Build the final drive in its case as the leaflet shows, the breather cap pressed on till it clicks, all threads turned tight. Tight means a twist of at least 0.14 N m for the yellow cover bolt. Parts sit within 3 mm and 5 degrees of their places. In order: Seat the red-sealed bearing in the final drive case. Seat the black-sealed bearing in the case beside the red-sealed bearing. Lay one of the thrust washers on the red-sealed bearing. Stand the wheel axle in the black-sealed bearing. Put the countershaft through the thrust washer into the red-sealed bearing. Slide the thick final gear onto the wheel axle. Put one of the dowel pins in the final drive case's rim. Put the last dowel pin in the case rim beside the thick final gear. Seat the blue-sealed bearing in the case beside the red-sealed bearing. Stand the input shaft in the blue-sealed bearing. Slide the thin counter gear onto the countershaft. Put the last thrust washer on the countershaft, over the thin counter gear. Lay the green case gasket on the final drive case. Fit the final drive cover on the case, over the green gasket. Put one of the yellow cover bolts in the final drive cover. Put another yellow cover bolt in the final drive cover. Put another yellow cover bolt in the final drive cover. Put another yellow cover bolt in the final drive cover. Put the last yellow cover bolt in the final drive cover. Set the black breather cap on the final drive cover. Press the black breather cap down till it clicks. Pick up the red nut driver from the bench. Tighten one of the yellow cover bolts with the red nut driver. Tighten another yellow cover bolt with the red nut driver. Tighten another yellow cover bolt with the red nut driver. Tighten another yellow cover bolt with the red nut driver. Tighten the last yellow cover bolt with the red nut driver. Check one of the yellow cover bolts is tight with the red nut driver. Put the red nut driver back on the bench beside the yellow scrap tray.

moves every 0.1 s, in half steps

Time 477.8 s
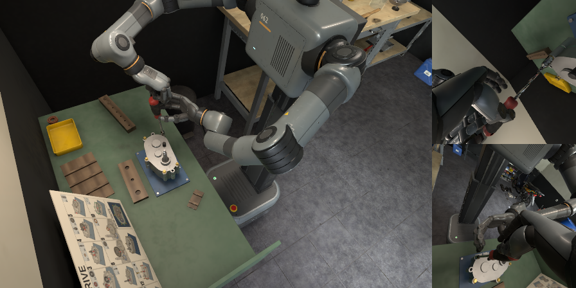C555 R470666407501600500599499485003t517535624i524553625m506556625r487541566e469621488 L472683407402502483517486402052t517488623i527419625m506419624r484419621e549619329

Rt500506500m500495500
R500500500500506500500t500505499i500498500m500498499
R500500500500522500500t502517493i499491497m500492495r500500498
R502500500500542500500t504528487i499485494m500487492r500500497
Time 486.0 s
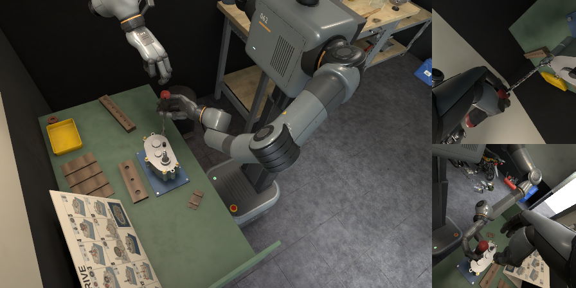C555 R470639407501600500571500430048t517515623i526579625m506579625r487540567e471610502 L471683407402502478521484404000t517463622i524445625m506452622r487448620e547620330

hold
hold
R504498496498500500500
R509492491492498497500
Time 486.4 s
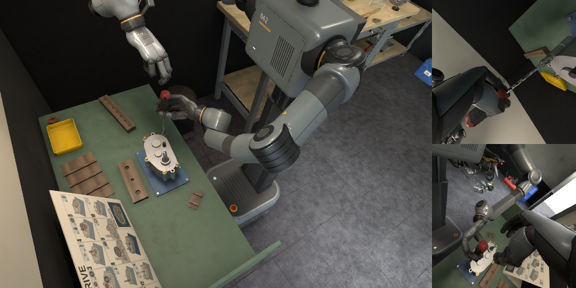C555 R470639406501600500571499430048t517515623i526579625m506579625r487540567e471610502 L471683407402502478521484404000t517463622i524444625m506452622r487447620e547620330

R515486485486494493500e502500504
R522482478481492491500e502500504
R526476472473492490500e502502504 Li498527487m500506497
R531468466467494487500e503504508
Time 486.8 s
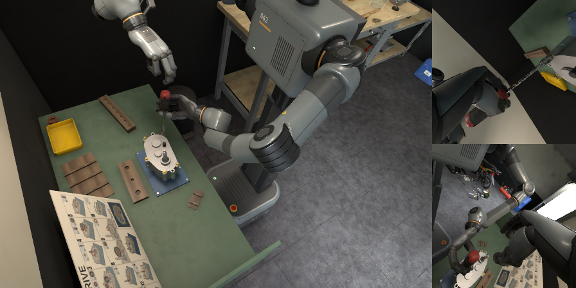C555 R475635401508599485574485435048t517515623i526579625m506579625r487540567e471611503 L471683407402502478521484404000t517464622i524444625m506452622r487447620e547620330

R531458462461494485500e503504508
R529450460457496483500e504508506
R525444458455500479500e505508510
R519438457451506478500e505508510
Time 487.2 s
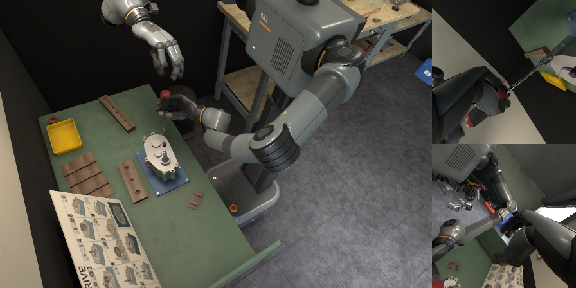C555 R482624391521588457572456446048t517515623i526579625m506579625r487540567e472612504 L471683407402502478521484404000t517464622i524444625m506452623r487447620e547620330

R507432456451512478500e505510510
R493430457452518476500e505508510
R477436460456526475500e507506515
R461446463462534473500e507510513
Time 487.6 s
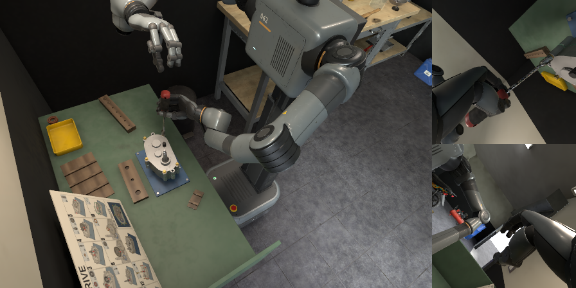C555 R481608381526563427555428457048t517515623i526579625m506579625r487540567e473613507 L471683407402502478521484404000t517464622i524444625m506452622r487448620e548620330

R446462466470540474500e507508513
R432480471480544476500e509506517
R424500476492548479500e509504517
R421520484503548480500e509502517
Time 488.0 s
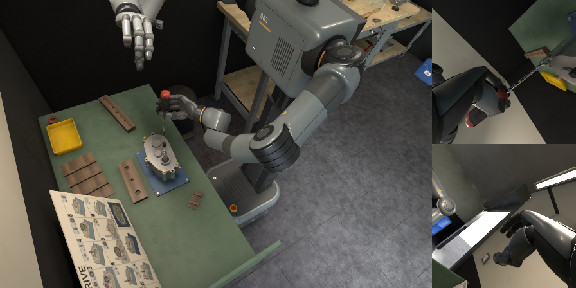C555 R466602374510548413527414456048t517515623i526579625m506579625r487540567e475613510 L471683407402502478521484404000t517464622i524444625m506452623r487447620e547620330

R424538492515546483500e507496515
R432550499525542488500e505490512
R445556506533536494500e503486508
R461560515538526497500e503480508
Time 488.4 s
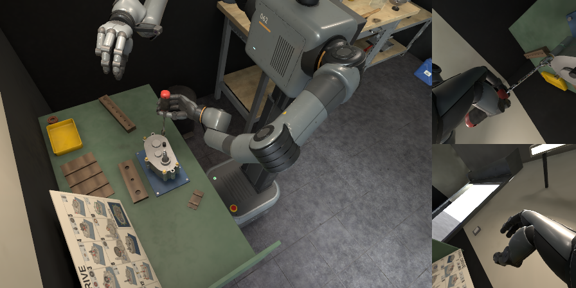C555 R451613374489562422503422438048t517515623i526579625m506579625r487540567e475611512 L471683407402502478521484404000t517464622i524444625m506452623r487447620e547620330

R476558524544518499500e503476508 Lt506466484r500504498
R496556532548508502500e503470508 Le498498502
R511552539548500502500e503468508
R525548544546492501500e503468508 Li498528486e498498500
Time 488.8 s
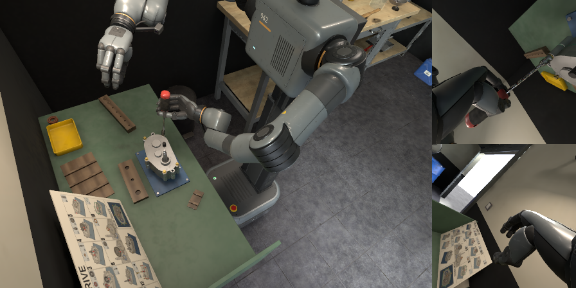C555 R448627382484584448498447415048t517515623i526579625m506579625r487540567e476605514 L471683407402502478521484404000t517464622i524444625m506453622r487448620e547620331

R539540545544484499500e505468508
R547536548542480499500e504472502
R553528548540474497500e504472504
R556522550536472497500e504476502
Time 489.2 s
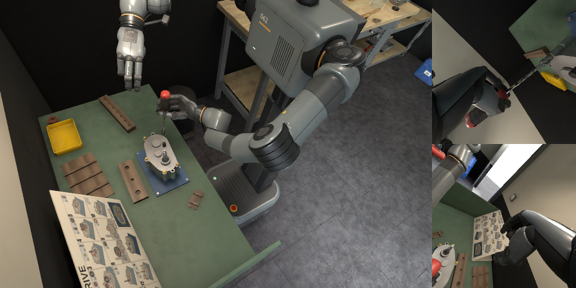C555 R458635393490596475512476404048t517515623i526579625m506579625r487540567e477599516 L471683407402502478521484404000t517464622i524444625m506453622r487448620e547620331

R557516548530472496500e506476504
R553512544525472494500e504478500
R547506540521474494500
R542504533516476495500
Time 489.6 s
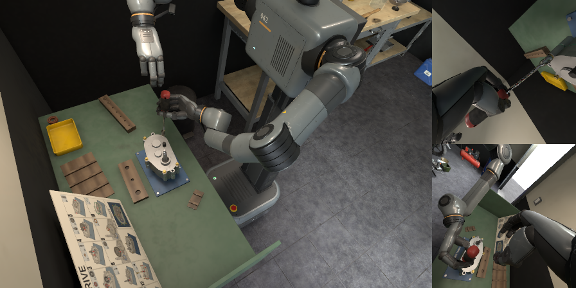C555 R470638404496600492532494405048t517515623i526579625m506579625r487540567e479594517 L471683407402502478521484404000t517464622i524444625m506453622r487448620e547620331

R534502527514480495500
R525500520510486495500
R515498513506490496500e502488500
R508500507e502494502
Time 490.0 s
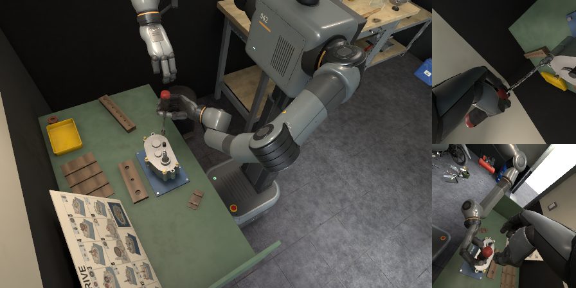C555 R476639409500600499543500410048t517515623i526579625m506579625r487540567e479593517 L471683407402502478521484404000t517464622i524444625m506453622r487448620e547620331

hold
hold
R500500500
hold
R500504500t500498500i500502499m500502499
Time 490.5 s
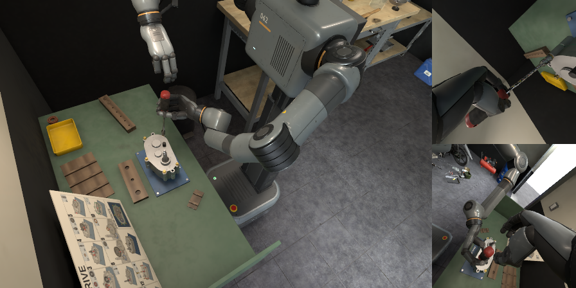C555 R476639409500600500543500410048t517515623i526579625m506579625r487540567e479593517 L471683407402502478521484404000t517464622i524444625m506453622r487448620e547620331

R500514498500500502500
R500526498498498504500i500502500m500502500
R500540500497498508500
R500550500497500508500
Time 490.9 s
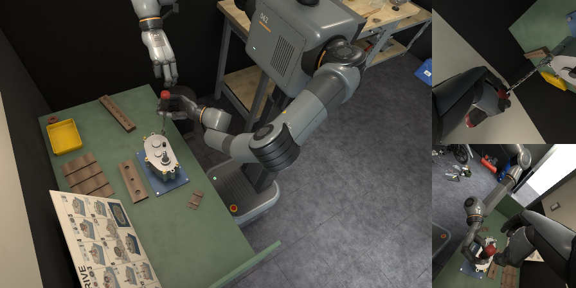C555 R476644409497600499544500410052t517513623i527581625m506581625r487540567e479595518 L471683407402502478521484404000t517464622i524444625m506453622r487448620e547620331

R500554500495502508500
R500550500495500508500
R498542500498500506500
R498536498
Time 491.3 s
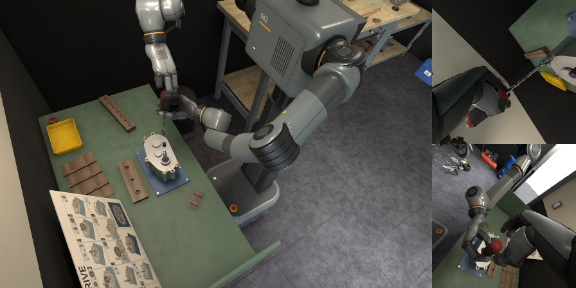C555 R476655409492600496544500410052t517513623i527581625m506581625r487540567e480598519 L471683407402502478521484404000t517464622i524444625m506453622r487448620e547620331

R498532498e498508500 Lt506466484i498529485m500505497r500503499
R498530498e498506500
R498530498e496508496
R498530500
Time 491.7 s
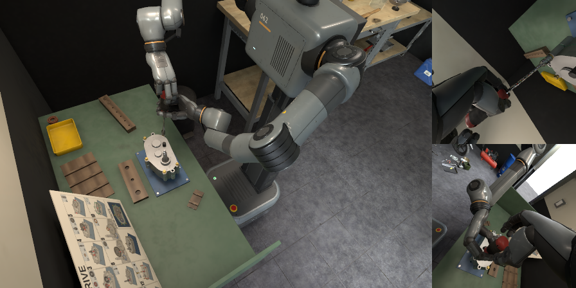C555 R475662409492600496543500410052t517513623i527581625m506581625r487540567e479600518 L471683407402502478521484404000t517464623i524445625m506453622r487448620e547620331

R498526500
R498520498
R500512500
hold
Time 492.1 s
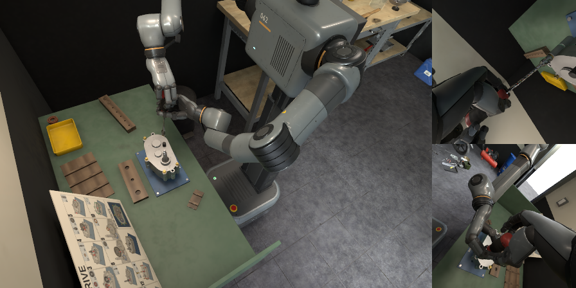C555 R475667409492600496543500410052t517513623i527581625m506581625r487540567e478602518 L471683407402502478521484404000t518464623i524445625m506453622r487448620e547620331

hold
hold
hold
Rt500505501i500496500m500495500
Ri500495500
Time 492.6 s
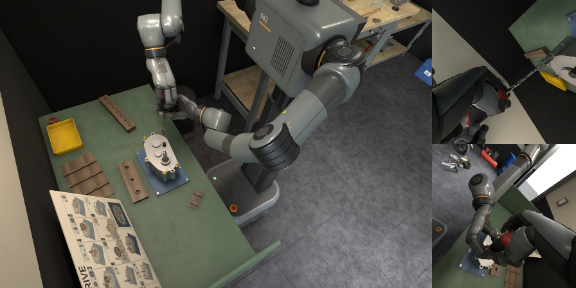C555 R475667409492600496543500410048t517515624i527579625m506579625r487540567e479602518 L471683407402502478521484404000t518464623i524445625m506453622r487448620e547620331

Rt500505500i500495500m500495500
Rt500505500i499495500m500495500
Rt500505500i499494500m500495500
Rt500504500i499494500m500495500
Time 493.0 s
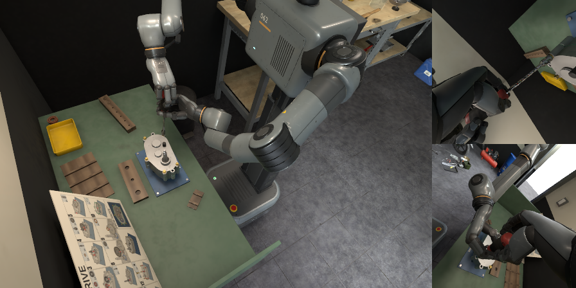C555 R475667409492600496543500410035t517521624i526573625m506573625r487540567e479602518 L471683407402502478521484404000t518464623i524445625m506453622r487448620e547620331

Rt500504500i499494500m500495500
Rt500505500i499494500m500495500
Rt500505500i499494500m500495500
Rt500505500i500499500m500494500
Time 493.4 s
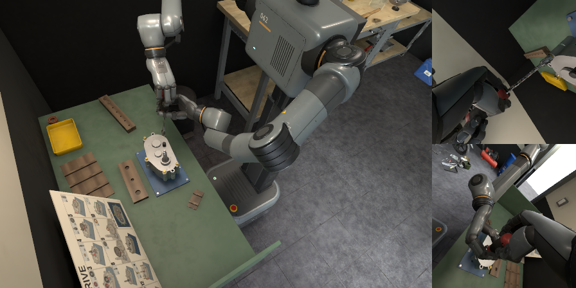C555 R475667409492600496543500410026t517525624i525568625m506567625r487540567e479602518 L470683407402502478521484404000t517464622i524445625m506453622r487448620e547620331

Rt500501499i500498499m500499499
R500500500t501506498i500495498m500497498r500500499
Rt501511497i499492498m500495497r500500497
Rm500494498
Rt501511498i499492499r500500497
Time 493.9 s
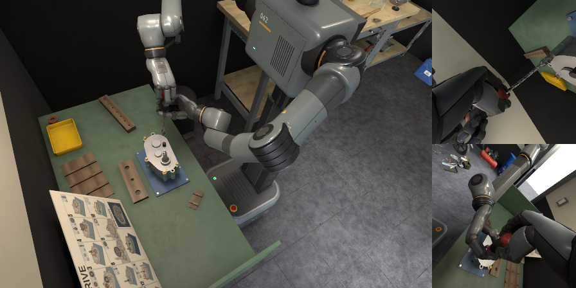C555 R475667409492600496543500410024t517527623i525567625m506567624r487540564e478602518 L470683407402502478521484404000t517464622i524445625m506453622r487448620e547620331

Ri499492498r500500497
Rr500500497
Rt501511497m500494498r500500497
Rt501512497r500500497
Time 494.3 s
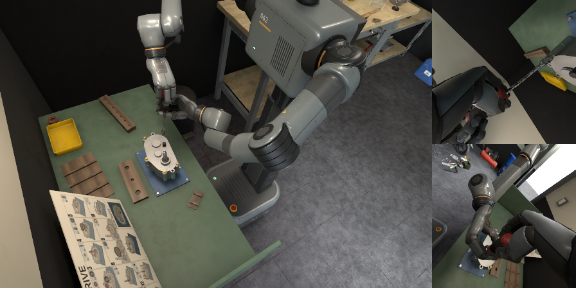C555 R475667409492600496543500410024t517527623i525567625m506567624r487541561e478602518 L470683407402502478521484404000t517464622i524445625m506453622r487448620e547620331

Lt504479492i499518492m500503498
Ri499492498r500501497 Lt501496499i500503499m500501500r500501500
Rt501513497 Lt500501500i500499500m500499500r500499500
Ri499491498 Lt500501500i500499500m500499500r500498500
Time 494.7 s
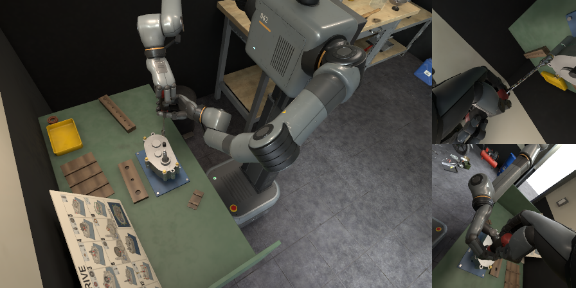C555 R475667409492600496543500410023t517527623i525567625m506567624r487541557e478602518 L470683407402502478521484404003t517466623i524442625m506451623r487447621e547620331

Rm500493498r500501499 Lt500501500i500500499m500498500r500498500
Lt500502500i500499500m500498500r500497500
Rr500501499 Lt500508500i501493499m500488500r499489500
Rt502514496 Lt500513500i501486499m500478501r499486500
Rt502515496 Lt499517501i502482499m500477501r498483500
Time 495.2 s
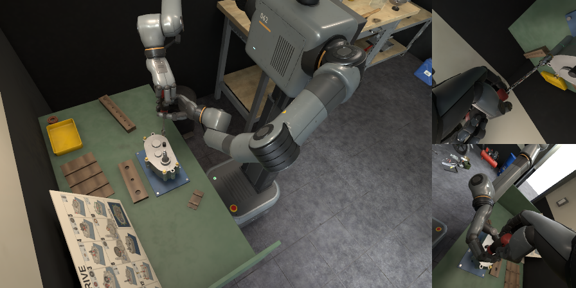C555 R475667409492600496543500410023t517527624i525566625m506566624r486543556e478602518 L470683407402502478521483404019t517473623i525435625m506440623r486437621e547620331

Lt499517501i502483500m500481501r498483500
Lt500511500i501490500m500488500
Lt500504500m500493500r499492500
hold
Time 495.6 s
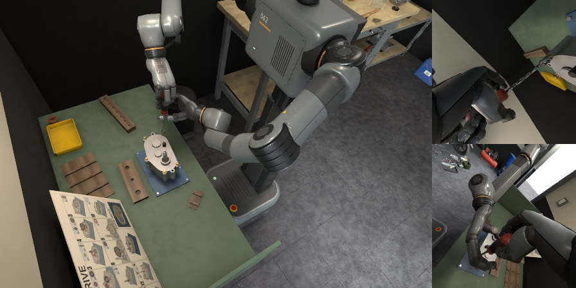C555 R475667409492600496543500410023t517527623i525566625m506566625r486543556e479602518 L471683407402502478521483404052t517488623i527419624m506420624r484420621e547620331

hold
hold
R498498498
R496498498502500498500 L502500498
R492498497502500496500 L502500498500500502500
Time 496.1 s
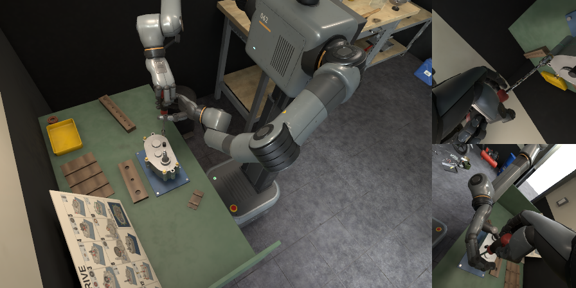C555 R474667408492600497543501410023t517527623i525566625m506567625r486543556e478602517 L471683407402502478521483404052t517488624i527419624m506419624r484419621e547620331

R488498495502500494500 L502500498
R486498493502500494500 L504500498502500502500
R488498495502500494500 L504500498
R488498495502500494500 L504500498
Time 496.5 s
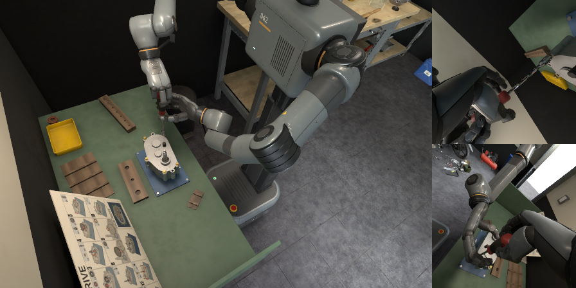C555 R472666407496600498543500410023t517527623i525566625m506567625r486543556e477604515 L471683407402501478521484404052t517488624i527419624m506419624r484419621e548620330

R490498495502500494500 L504500498502500502500
R492498497502500496500
R494498498
hold
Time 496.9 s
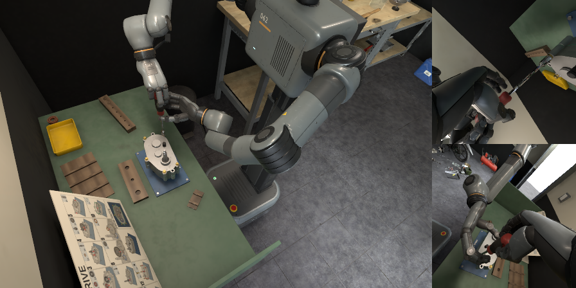C555 R470666407500600500543500410023t517527623i525566625m506567625r486543556e476604513 L472683406402500478521486403052t517488624i527419624m506419624r484419621e548621330

R500500500500500500500
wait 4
L502500500
L502500502
hold
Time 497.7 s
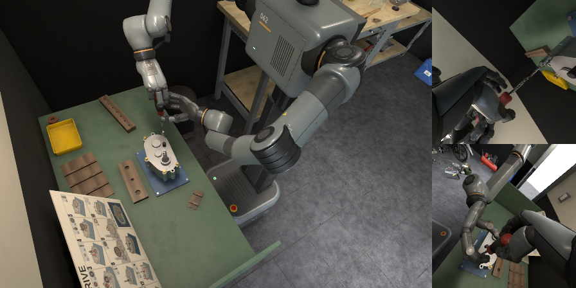C555 R470666407500600500543500410023t517527623i525566625m506567625r486543556e476605513 L472683406402500478521485403052t517488624i527419624m506419624r484419621e548621330

hold
R502498500500514500500
R500498500500528500500t503524492i499486496m500489496r500500501
R502500502500532500500t504535486i498481494m500484493
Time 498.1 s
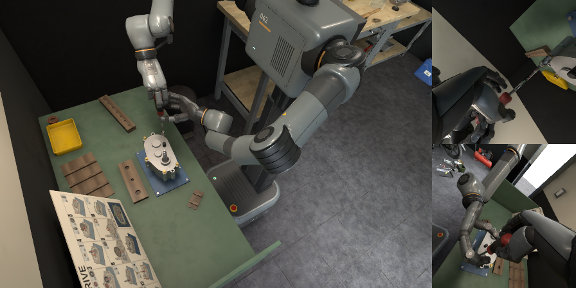C555 R470666406500600500534500406023t517527623i525566625m506566625r486543556e476604515 L472683407402500478521486403052t517488624i527419624m506419624r484419621e548621330

R502500502500528500500t504535485i498481493m500483492
R502498500500518500500t505536485i498480493m500482492
Ri499482493m500482492
R500500500r500500499
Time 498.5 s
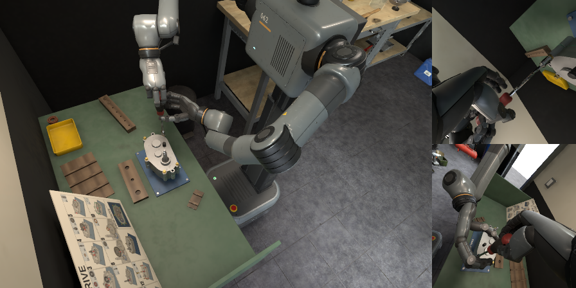C555 R470666407500600500520500402016t516531623i525563624m506566624r486543557e478603517 L472683407402500478521485403052t517488624i527419624m506419624r484419621e548621330

Rt505533485
Rt506533485
hold
hold
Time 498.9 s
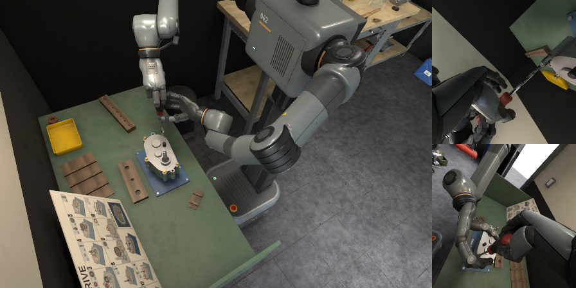C555 R470666407500600500521500402018t515530623i525563624m506566624r486543556e478603517 L472683407402500478521485403052t517488624i527419624m506419624r484419621e548621330

R502498500
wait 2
Rt504528490i499486496m500486495
Rt501510498i500495499m500495499
Rt500500499i500500499m500500499
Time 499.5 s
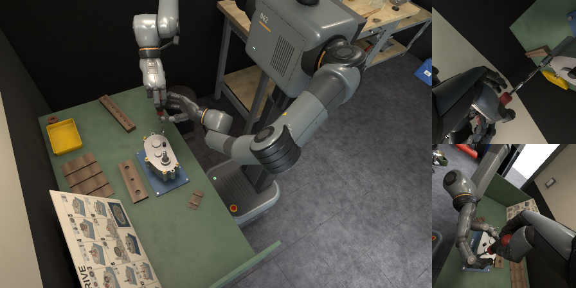C555 R470666407500600500521500402020t515528623i525564625m506567625r486543556e478603517 L472683407402500478521485403052t517488624i527419624m506419624r484419621e548621330

Rt500500499i500501499m500501499
Rt500500499i500501499m500501499
Rt501500500i500502500m500502500
Rt501495500i500505500m500505500r500499502
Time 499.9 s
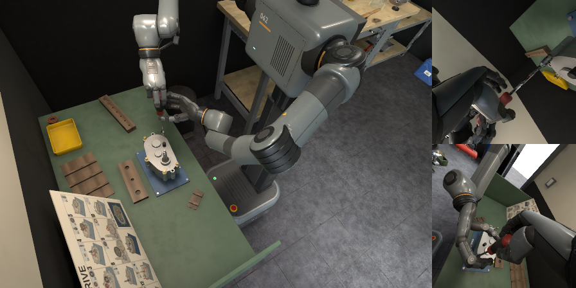C555 R470666407500600500521500402026t515525623i525566624m506569625r486543556e478603517 L472683407402500478521485403052t517488624i527419624m506419624r484419621e548621330

Ri501506500m500505500r500499505
Rt501497500i500504500m500503500r500497506
Rm500499500r500498506
Rr500499505
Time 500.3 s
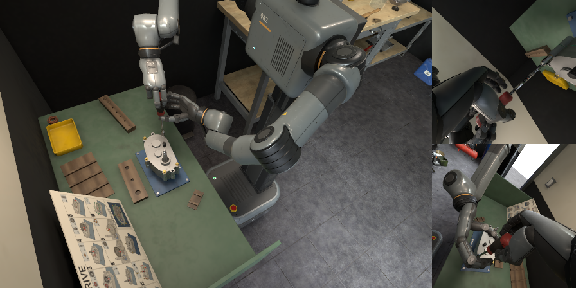C555 R470666407500600500521500402034t516522623i526572624m506573625r487540562e478603517 L472683407402500478521485403052t517488624i527419624m506419624r484419621e548621330

Rm500498500r500500504
Rt500501500
hold
hold
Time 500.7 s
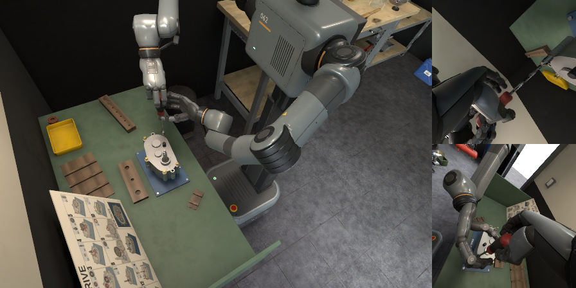C555 R470666407500600500521500402033t516522623i526572624m506571625r487540566e478603517 L472683407402500478521485403052t517488624i527419624m506419624r484419621e548621330

Rr500500501
hold
hold
hold
